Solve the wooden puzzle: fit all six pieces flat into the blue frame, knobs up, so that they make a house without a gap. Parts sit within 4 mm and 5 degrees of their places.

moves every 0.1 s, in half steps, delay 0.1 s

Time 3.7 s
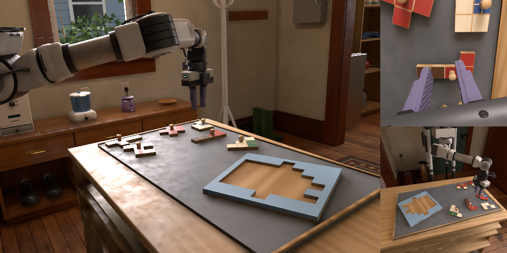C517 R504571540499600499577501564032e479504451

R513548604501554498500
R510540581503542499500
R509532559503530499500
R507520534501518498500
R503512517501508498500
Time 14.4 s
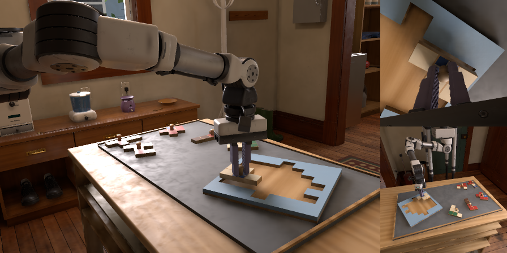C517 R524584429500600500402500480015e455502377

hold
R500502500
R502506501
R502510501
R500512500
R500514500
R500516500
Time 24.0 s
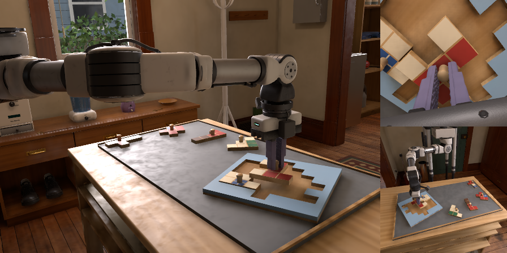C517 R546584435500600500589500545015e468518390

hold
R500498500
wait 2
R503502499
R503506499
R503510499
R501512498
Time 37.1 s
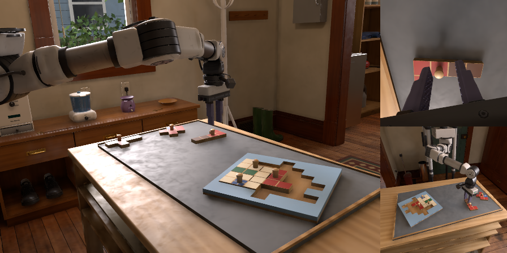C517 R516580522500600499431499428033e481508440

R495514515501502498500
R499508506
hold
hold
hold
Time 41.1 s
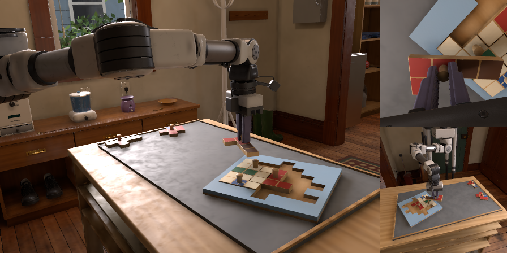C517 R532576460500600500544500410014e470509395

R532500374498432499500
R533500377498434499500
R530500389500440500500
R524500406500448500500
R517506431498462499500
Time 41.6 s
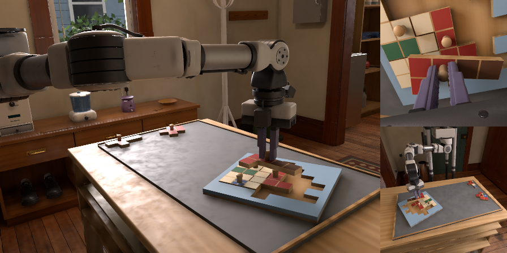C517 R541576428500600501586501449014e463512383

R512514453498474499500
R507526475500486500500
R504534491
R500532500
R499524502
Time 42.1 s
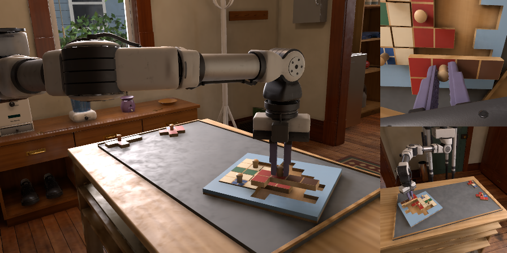C517 R544581417500600500595501469014e461515381

R500512500
R500504500
hold
hold
R500504500
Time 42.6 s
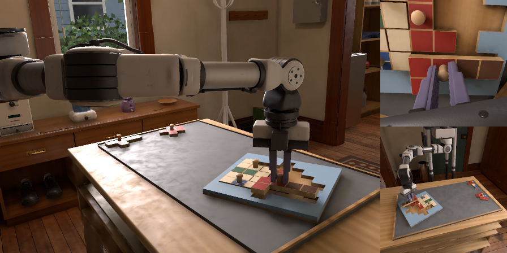C517 R544585417500600500595500468014e461517381

R500506500
R500510500
R500512500
R500514500
R500516500
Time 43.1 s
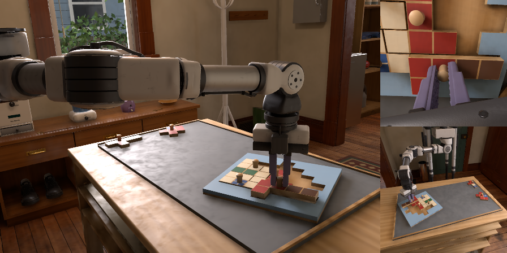C517 R544587417500600500595500468014e462518381

R500514500
R500512500
hold
hold
R498502499500500500518
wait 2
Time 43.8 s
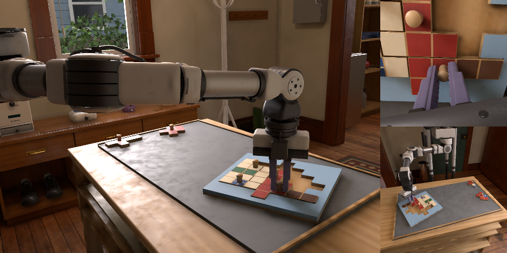C517 R544589417500600500595500468014e462520381

hold
hold
hold
R502496501
R502488501
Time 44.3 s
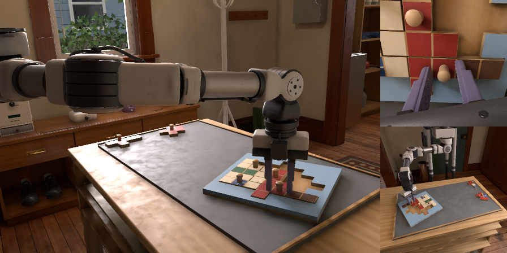C517 R543590417500600500595500468032e462520381

R500478500
R497466501
R493458506
R480458520500506500500
R465466535500510500500
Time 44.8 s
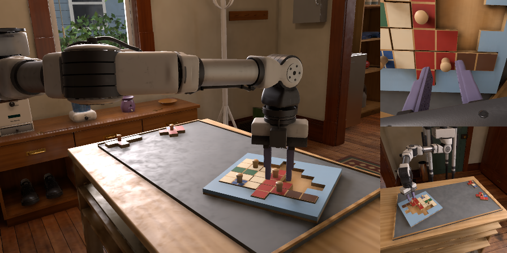C517 R543582417500600500595500468032e461516381

R445482554500516500500
R428494569500522500500
R414500585500528500500
R404500593500530500500
R400500598499530502500e498492499
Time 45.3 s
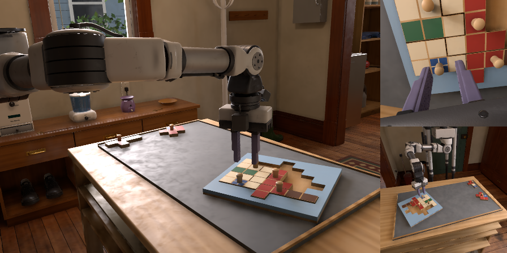C517 R525578434501600500587499451032e457511377

R400500598501530503500e506494507
R402502599502530501500
R401502600502532501500
R399500600502532501500
R400500598502530501500
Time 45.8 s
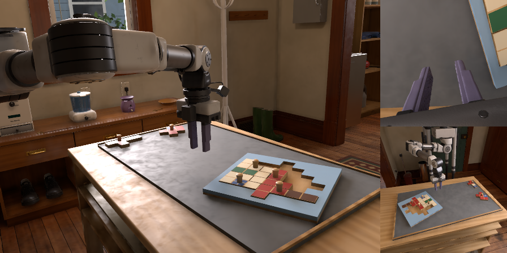C517 R499578460501600500570500429032e458507379

R400500598501530503500
R400500598501530503500
R402500599500532500500
R400500598500532500500
R400500598502530501500
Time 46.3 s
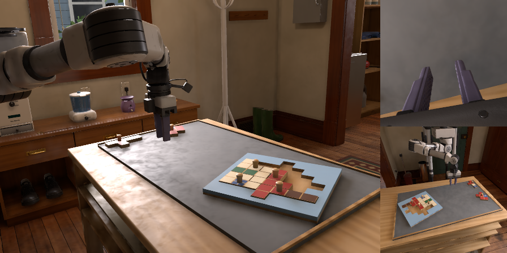C517 R473578485501600500548499412032e468503394

R400500598502530501500e543498609
R400500598502532501500
R401502596501532503500
R408502588501528503500
R419502580502524501500
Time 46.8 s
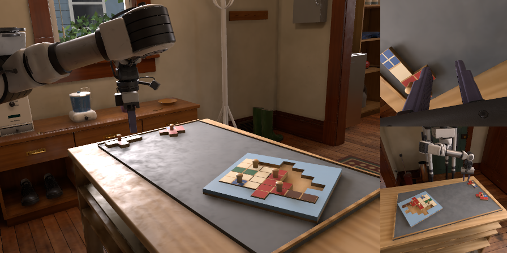C517 R447579510500600500522500403032e478501425

R437508564500520500500
R454516545500516500500
R473518525
R488514512502504501500
hold
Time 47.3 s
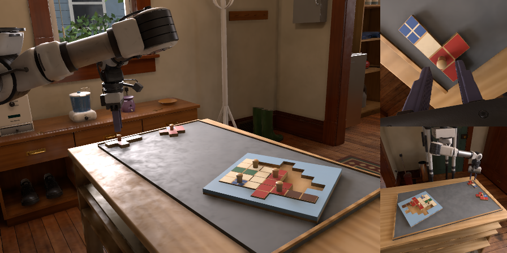C517 R434582522500600499509499400032e479501448

hold
hold
R500512500
R502524501
R502532501
R500534500
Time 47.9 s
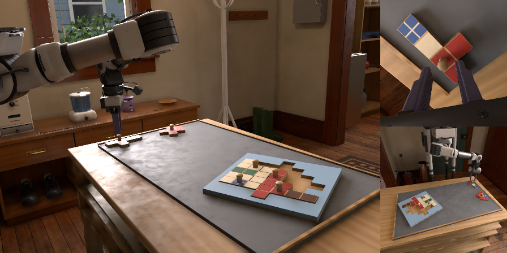C517 R434585523500600500508500400032e479503449

R499528502
R499518502
R500508500
hold
hold
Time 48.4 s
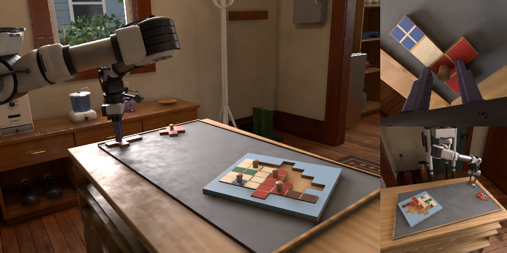C517 R434591523500600500508500400032e480506450

R500500500500500500468
hold
hold
hold
hold
hold
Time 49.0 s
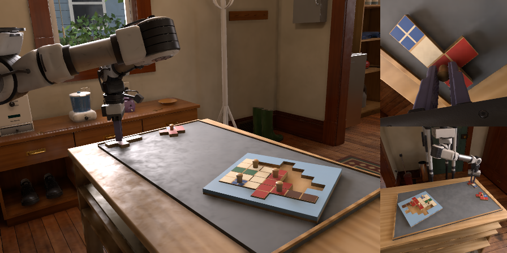C517 R434591523500600500508500400015e480506450

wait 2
R500488500
R500476500
R503460497500498500500
R507450494500496500500
R521448487500490500500e498480464
R539454476500482500500e499486447
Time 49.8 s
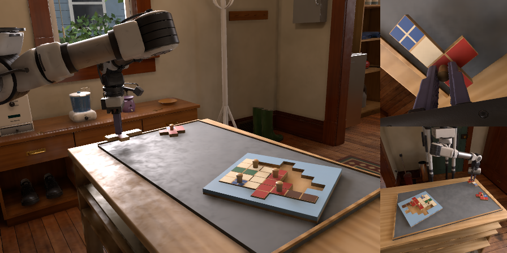C517 R434583522500600500510500400015e479502448

R562470460500472500500e499498428
R583486447498462499500
R597496438498454499500
R609498432500450500500
R612500429500448500500
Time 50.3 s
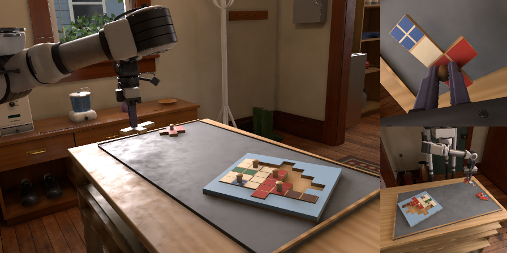C517 R452576512500600500537500407015e479501428

R614500430500448500500
R612500429499448497500
R613500428499446497500
R612500429498446499500
R612500429500448500500
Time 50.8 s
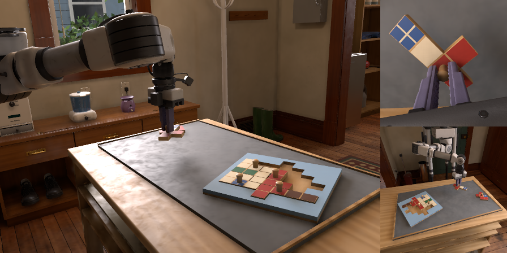C517 R481576493500600500575500434015e474506404

R612500429500448500500
R612500429499446497500
R612498429499446497500
R612500429499446497500
R612500429500448500500
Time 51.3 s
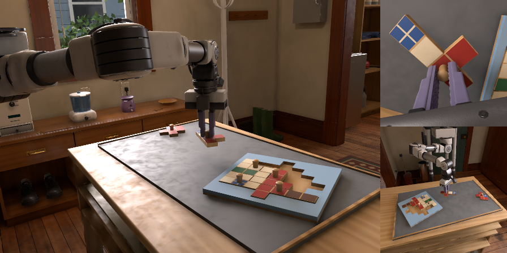C517 R511576475500600500597500475015e470510395

R611500431500448500500
R611500431500446500500
R608500434499448497500
R598500441499454497500
R583500451499460497500
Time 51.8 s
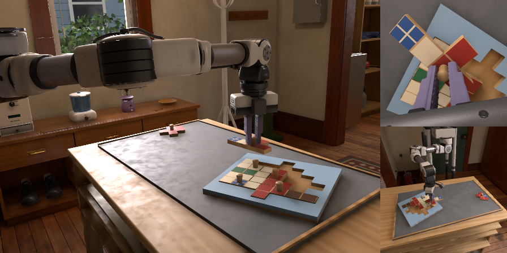C517 R540576457499600500598501522015e472514398

R562506464499470497500
R541514477501480498500
R522526490500488500500
R509532495
R502532501
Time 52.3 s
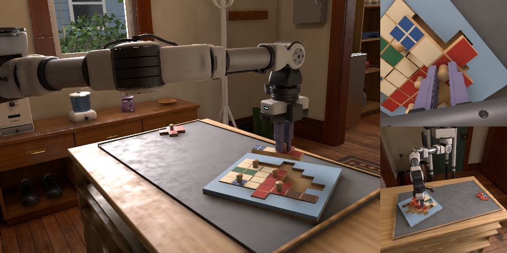C517 R554579448500600501590500544015e475517404

R501524503
R499514502
hold
R500500500
hold
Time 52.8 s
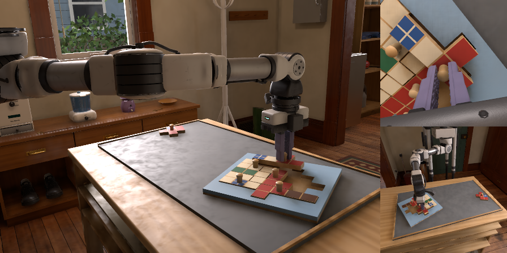C517 R554585448500600500589500545015e476520405

hold
R500502500
R500506500
R501510498500502500500
R500512500
R500514500
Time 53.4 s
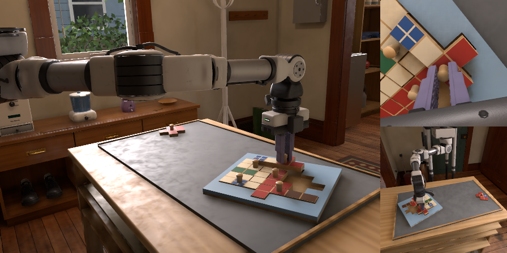C517 R555586448500600500590500544015e476520405

R500516500
R500514500
R500510500
R500506500
R500502500
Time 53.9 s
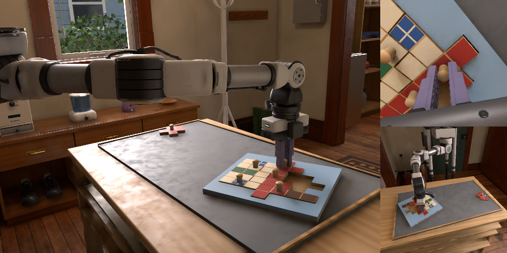C517 R555589448500600500590500544015e476522405

hold
hold
R500502500500498500518
hold
hold
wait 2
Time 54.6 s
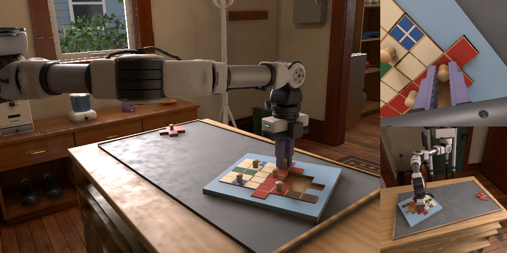C517 R554589448499600500589500545023e476522405

hold
R500492500
R500484500
R499472502
R498460504
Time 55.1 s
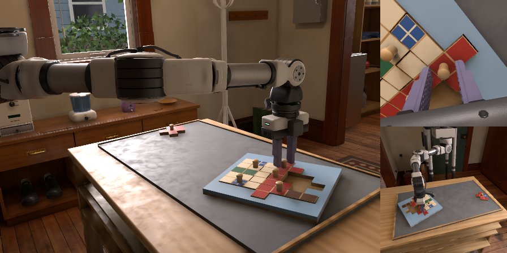C517 R554587448500600500589500545033e476521405

R489458515500502500500
R478462530
R462474551500504500500
R446488572500506500500
R431498592500508500500
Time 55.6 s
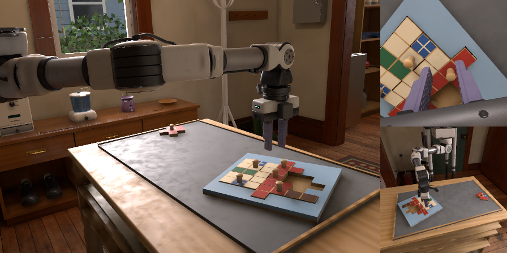C517 R549579456500600500590500543033e475516404

R421500605500508500500e504500511
R416500611500508500500
R413502612500508500500
R415500613502508501500
R413502612501508503500
